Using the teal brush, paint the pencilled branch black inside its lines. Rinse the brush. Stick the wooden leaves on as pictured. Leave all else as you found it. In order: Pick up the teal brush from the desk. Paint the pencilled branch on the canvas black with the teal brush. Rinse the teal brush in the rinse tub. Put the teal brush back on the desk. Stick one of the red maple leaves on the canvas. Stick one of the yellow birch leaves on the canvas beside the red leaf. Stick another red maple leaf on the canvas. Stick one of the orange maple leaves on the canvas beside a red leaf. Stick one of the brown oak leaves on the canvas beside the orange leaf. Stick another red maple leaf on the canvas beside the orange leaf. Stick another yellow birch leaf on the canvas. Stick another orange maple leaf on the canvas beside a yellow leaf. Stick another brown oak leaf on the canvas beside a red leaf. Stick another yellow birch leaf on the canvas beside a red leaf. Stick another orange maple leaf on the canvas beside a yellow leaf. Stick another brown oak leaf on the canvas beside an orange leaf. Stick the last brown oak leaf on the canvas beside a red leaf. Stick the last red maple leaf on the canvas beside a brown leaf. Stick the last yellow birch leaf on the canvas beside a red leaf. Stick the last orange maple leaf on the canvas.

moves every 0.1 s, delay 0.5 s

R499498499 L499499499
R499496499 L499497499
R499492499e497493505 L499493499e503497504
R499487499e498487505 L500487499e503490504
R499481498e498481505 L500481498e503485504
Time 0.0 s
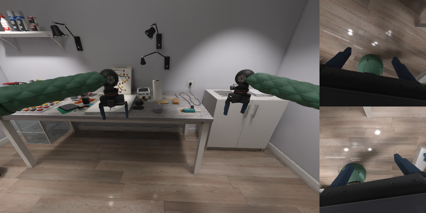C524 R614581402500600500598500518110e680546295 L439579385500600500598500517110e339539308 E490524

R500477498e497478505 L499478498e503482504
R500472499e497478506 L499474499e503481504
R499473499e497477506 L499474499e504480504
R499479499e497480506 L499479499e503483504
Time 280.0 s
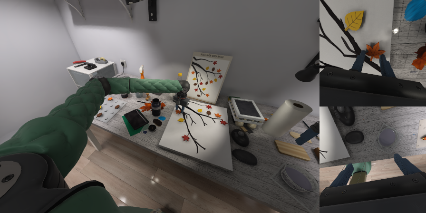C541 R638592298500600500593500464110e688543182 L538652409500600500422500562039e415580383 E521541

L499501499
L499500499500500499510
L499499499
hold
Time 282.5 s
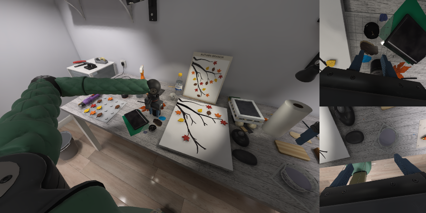C541 R639592298500600500593500464110e688543182 L487636384500600500415500553046e366569363 E521541

L444499507500497501500
L445500507500497500500
L445501508500498500500
L446502509500498500500
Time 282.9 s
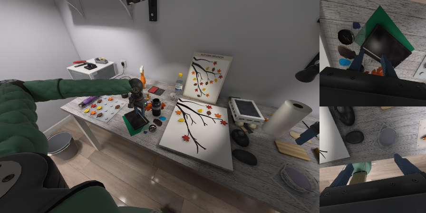C541 R639592299500600500593500464110e689543183 L463636386501600500414501550046e346566347 E521541

L447503509500497500500
L447504510
L446505511501498501500
L448507511501497501500
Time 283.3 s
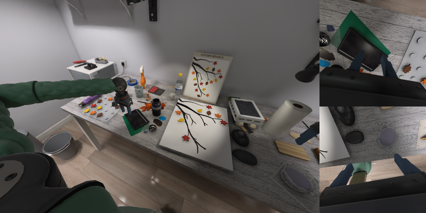C541 R639592299500600500593500464110e689543183 L439636390500600500412501547046e332562330 E521541

L449508512500497500500
L449509514500497500500
L450510513
L461508510500498500500
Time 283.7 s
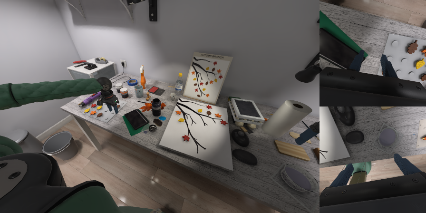C541 R639592299500600500593500464110e689543183 L415638395500600499410501544046e323558315 E521541

L471505507
L487502503
L497499500501500501500
hold
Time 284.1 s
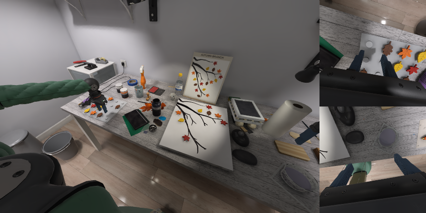C541 R639592299500600500593500464110e689543183 L393643401500600499408500540046e319555305 E521541

hold
L500498499
hold
L501498499
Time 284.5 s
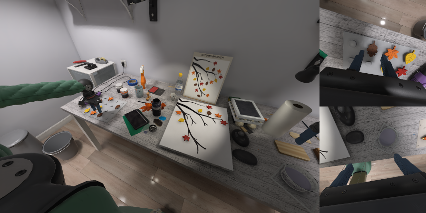C541 R639592299500600500593500464110e690543183 L382645404500600499408501539046e317553302 E521541

hold
hold
L501498499
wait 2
L500505499
L500513499500501500500
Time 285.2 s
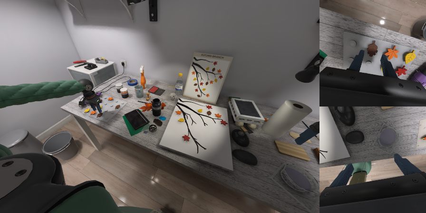C541 R639592299500600500593500464110e689543183 L383645404500600500408500539046e317553302 E521541

L500516499
L501514499
L501512498
L500509498
L500504499
hold
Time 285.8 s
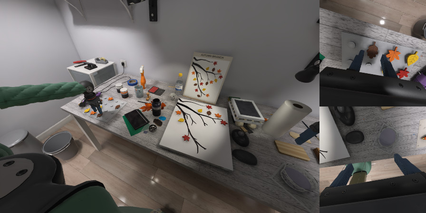C541 R639592299500600500593500464110e689543183 L382649404500600500408500539046e318554303 E521541

hold
L500498498500500500460
L500499498500500500460
L501499499500500500460
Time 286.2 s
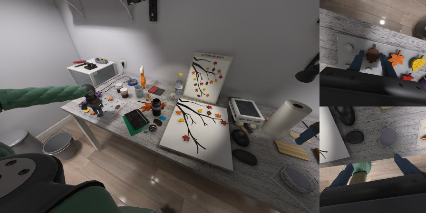C541 R639592299500600500593500464110e689543183 L382655404500600500408500539046e318555304 E521541

L501499499500500500490
L500499499500500500490
L500499499500500500490
hold
hold
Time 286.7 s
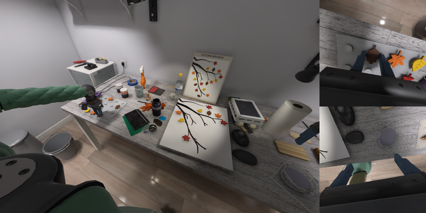C541 R639592299500600500593500464110e689543183 L382655404500600500408500539035e318555304 E521541

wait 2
L502487499500497500500
L506476498500494500500
L523473494501489500500
L541477490500484500500
L550482489500482500500
L551486489500482500500
L551489488500482500500
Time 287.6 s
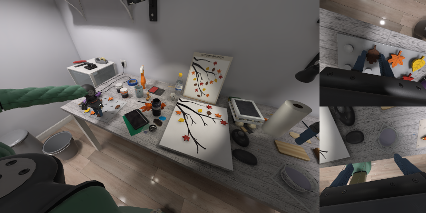C541 R639592299500600500593500464110e689543183 L383653404500600499407500538035e318555304 E521541

L552490488500481500500
L551491488500481499500
L550492488500481499500
L551494488500481500500e520512534
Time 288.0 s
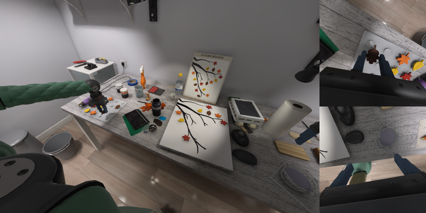C541 R639592299500600500593500464110e689543183 L395645401500600500402500520035e320555307 E521541

L551496488500481500500
L549496489500482500500
L549498488500481500500
L548498489500481500500
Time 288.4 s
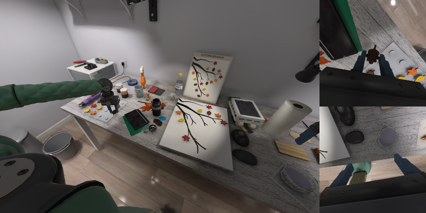C541 R639592299500600500593500464110e689543183 L420640395500600500401500488035e324560317 E521541

L550498488500481499500
L549499489500481499500e533515535
L547499489500482500500e536513535
L547499489500482500500e538514534
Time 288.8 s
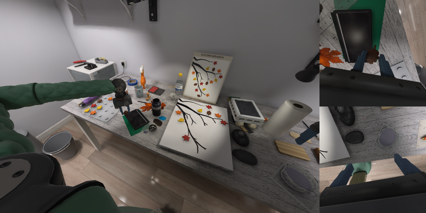C541 R639592299500600500593500464110e689543183 L443638390500600500408500460035e333565331 E521541

L549500489500481499500e540516533
L548501489500481499500e542517531
L547502489500481500500e544517530
L547503489500481500500e545516528
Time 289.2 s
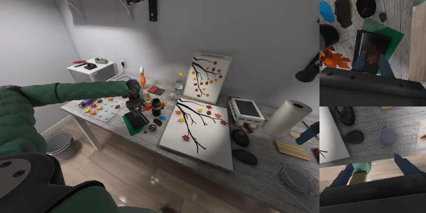C541 R639592299500600500593500464110e689543183 L464638386500600500423500436035e345571345 E521541

L548504488500481499500
L546504489500482499500
L547505489500481500500
L546505489500481500500
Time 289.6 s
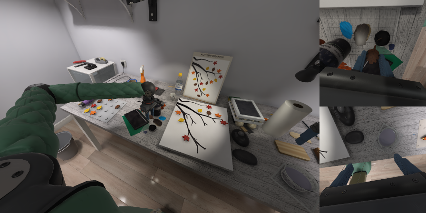C541 R639592299500600500593500464110e689543183 L486638381500600500445500417035e361577358 E521541

L548507489500481499500
L547508490500482499500e551516514
L543508490500483500500e548513512
L534506491501486500500
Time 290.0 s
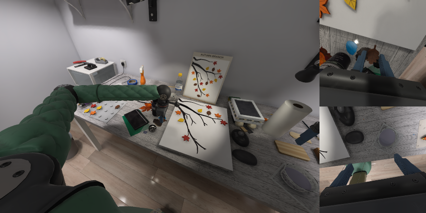C541 R639592299500600500593500464110e688543182 L507641376500600500471500404035e381585369 E521541

L525504493501489500500
L512501496
L503499499
L499499500500500499500
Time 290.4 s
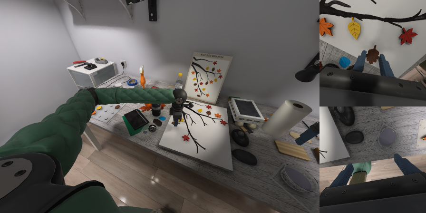C541 R639592299500600500593500464110e688543182 L528644371500600499499499400035e402592376 E521541

hold
hold
L499505500
L499511500
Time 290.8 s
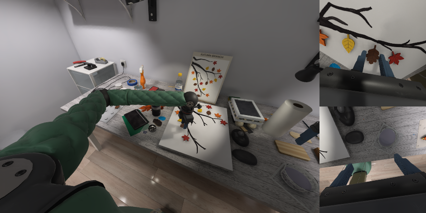C541 R638592298500600500593500464110e688543183 L539647369499600500515500401035e413596378 E521541

L499512500
L499510500
L499507499
L499505499
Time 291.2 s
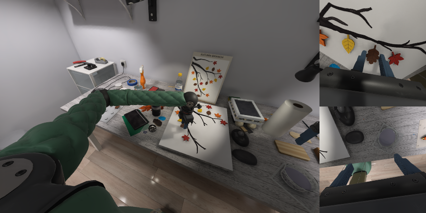C541 R638592299500600500593500464110e688543183 L539647369500600500515500401035e414596378 E521541

L499503499
hold
hold
L499501500
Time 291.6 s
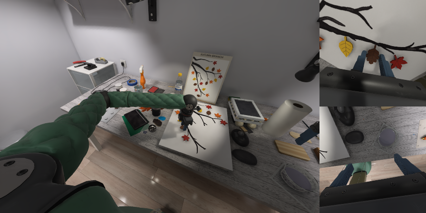C541 R638592299500600500593500464110e688543183 L539652369500600500515500401035e413598377 E521541

L499500500499501500510
hold
L499499499500500500500
hold
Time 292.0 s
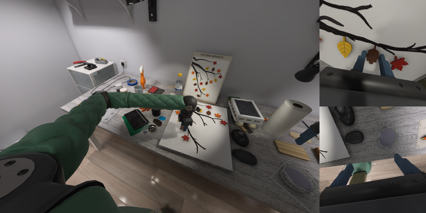C541 R639592299500600500593500464110e688543183 L539653369500600500515500401035e414599378 E521541

hold
L498493500
L497487500
L490480500500496500500
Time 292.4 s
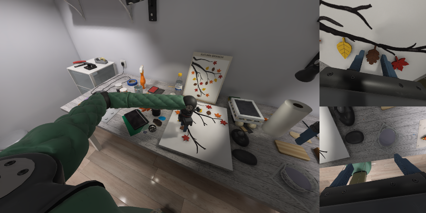C541 R639592299500600500593500464110e688543183 L539653369500600499514499401045e413599377 E521541

L480477499500492500500
L465480500500492500500
L452486501500493500500e456488490
L444489501500493500500
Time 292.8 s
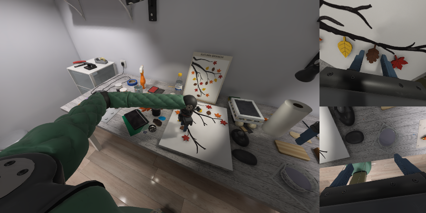C541 R638592298500600500593500464110e688543183 L539651369500600500515500401045e413599377 E521541

L444490502500493500500
L445491505500492500500
L447493509500492500500
L447494512500492500500
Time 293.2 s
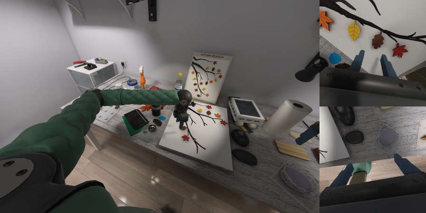C541 R638592298500600500593500464110e688543183 L531644369500600500523500403045e405595376 E521541

L447495514500492500500e457483475
L448496516500492500500e459482474
L449497519500491500500e462485473
L448497521500491500500e464485472
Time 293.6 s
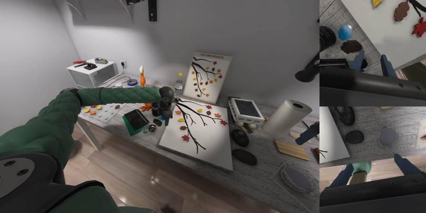C541 R639592299500600500593500464110e688543183 L508640371500600500534500406045e381589368 E521541

L449498522500491500500e468485473
L449499522500491501500
L451499522500492501500
L451499523500492500500
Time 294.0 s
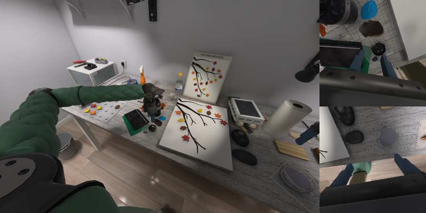C541 R639592299500600500593500464110e689543183 L485638377500600500545500411045e360582356 E521541

L450499524500491500500
L451499522500491500500
L451500522500491500500
L450500522501491500500
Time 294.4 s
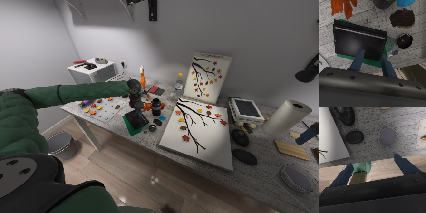C541 R639592299500600500593500464110e689543183 L460638388500600500559500419045e344574343 E521541

L451501521501492500500
L451502520500491500500
L450503519500491501500
L449503519500491501500
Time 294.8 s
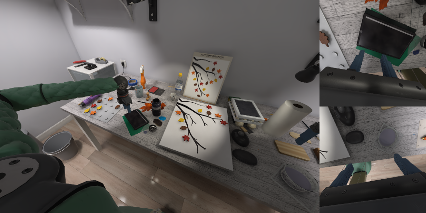C541 R639592299500600500593500464110e689543183 L441638397500600500568499426045e334569332 E521541

L450504518500491500500
L450505518501491500500
L450505518501491500500
L451506516500492501500
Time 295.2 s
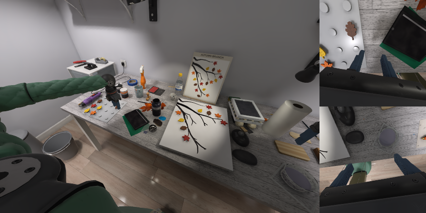C541 R639592299500600500593500464110e689543183 L419639408501600500577499436045e328564323 E521541

L451507515500492501500
L461505512501493500500
L473502508501495500500
L487500503
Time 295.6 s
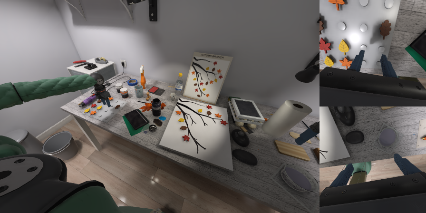C541 R639592299500600500593500464110e689543183 L397641416501600500585499448045e324560316 E521541

L496499500
hold
L501498499
hold
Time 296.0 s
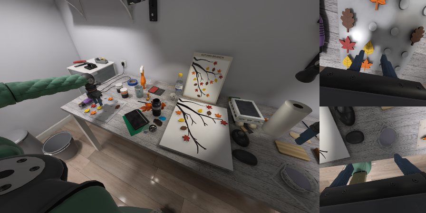C541 R639592299500600500593500464110e689543183 L375645424501600500591499459045e322559313 E521541

hold
L501498499
L502498499
hold
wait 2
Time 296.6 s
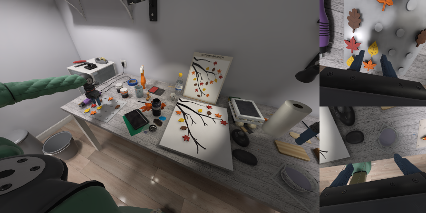C541 R639592299500600500593500464110e689543183 L373645425500600500592500460045e322558313 E521541

L500505499500499500500
L500512499
L500515498500499500500
L500515498
L500512499500499501500
L500509499
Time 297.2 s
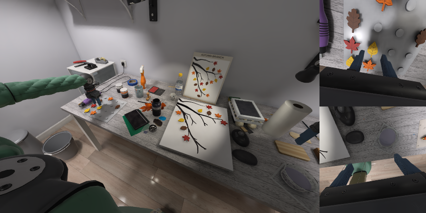C541 R639592299500600500593500464110e689543183 L374645425500600500592500460045e322559313 E521541

L501503499
L501499499
hold
L500498499500500500460
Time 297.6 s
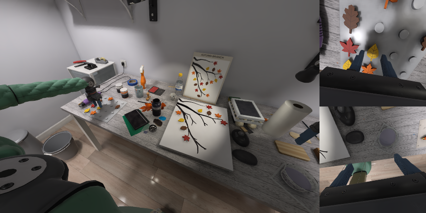C541 R639592299500600500593500464110e689543183 L373652424500600500592500461045e323560314 E521541

L500498499500500500460
L500499499500500500460
L501499499500500500490
L501499499500500500490
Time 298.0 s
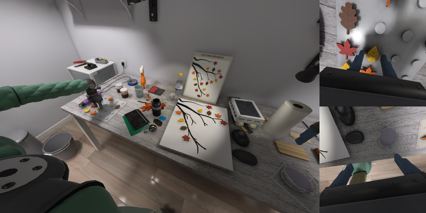C541 R639592299500600500593500464110e689543183 L373655424500600500592500462045e323561315 E521541

L501499499500500500490
hold
hold
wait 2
L502487498501503499500
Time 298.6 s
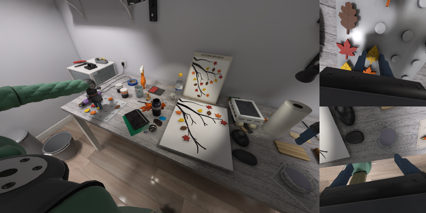C541 R639592299500600500593500464110e689543183 L373655425499600500592500462033e323561315 E521541

L505476495501506499500
L517474484500510500500
L531480471499514500500
L537485466500515500500
L539489465500515500500
L540491465500515500500
L541491466499515500500
L543491468499515500500
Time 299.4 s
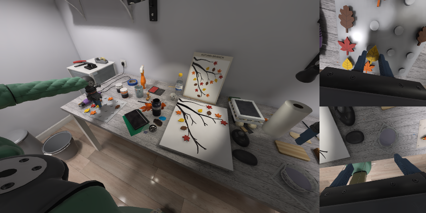C541 R639592299500600500593500464110e690543183 L377648421500600500589500454033e322558312 E521541

L545492471500515500500
L547493474500516499500
L548494478499516499500e510513522
L549495481500516500500e514515527
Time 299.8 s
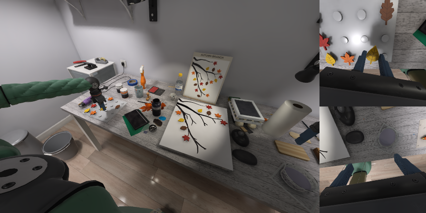C541 R639592299500600500593500464110e689543183 L394643407500600501576501435033e320556309 E521541

L552495483500517500500e518517532
L552497485500517500500
L552496487500517500500
L551497489500516500500
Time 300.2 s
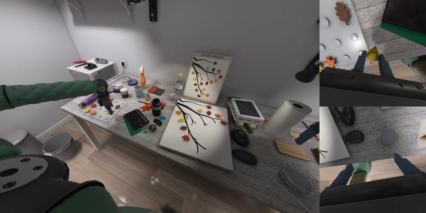C541 R639592299500600500593500464110e689543183 L413640394500600500558500418033e321558312 E521541

L552498490500516499500
L552498492500516499500
L552499493500516500500
L552499494500516500500e541519540
